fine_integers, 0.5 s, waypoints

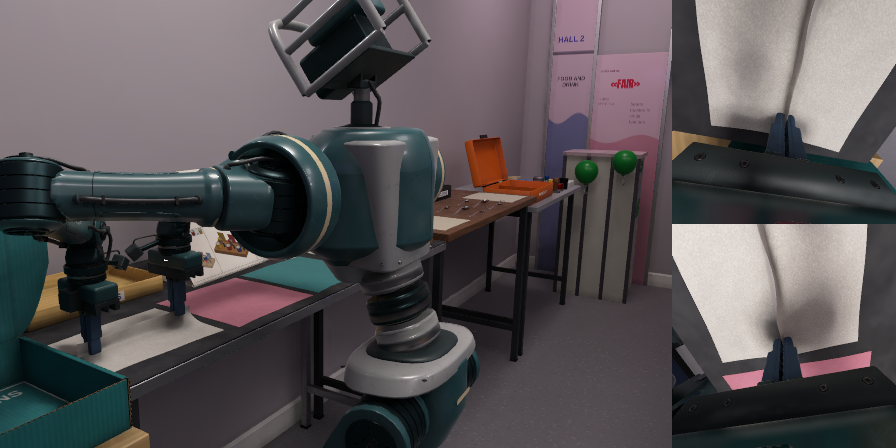R 397 93 869, -1 0 -100, 100 -4 -1, 2. L 410 283 853, 0 0 -100, -100 5 0, 2. Base. Camera -458 888 1263, 51 -84 -19, -86 -52 0
39668,9292,86850,-22602,-21754,74,176,40953,28288,85332,21613,-22743,34,196,0,0,0

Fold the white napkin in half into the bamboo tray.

39496,9349,89421,-22615,-21751,103,0,40735,28292,87834,21604,-22744,55,0,0,-13,0
